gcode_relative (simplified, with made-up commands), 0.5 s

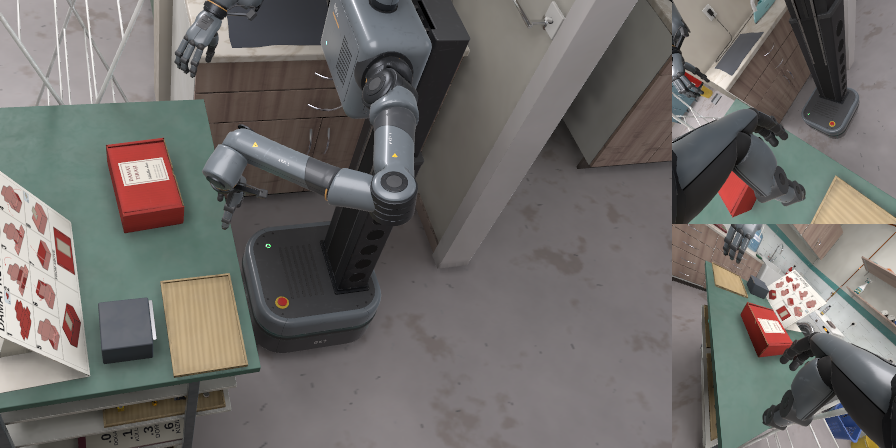R 417 -219 188, 11 10 -99, 70 70 15, 70, tips 17 3 124, 27 90 125, 6 90 125, -16 90 121. L 425 287 200, 11 22 -97, 41 88 25, 70, tips 17 -4 124, 27 -89 125, 6 -90 124, -16 -90 121. Base. Camera 714 1263 1580, -31 -52 -79, -95 25 20

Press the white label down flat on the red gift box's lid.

T1 G91 G1 X-0.6 Y-0.2 Z0.5 A0.0 B0.0 C0.0 S70.0
T2 G91 G1 X-0.4 Y0.0 Z-0.2 A0.0 B0.0 C0.0 S69.3
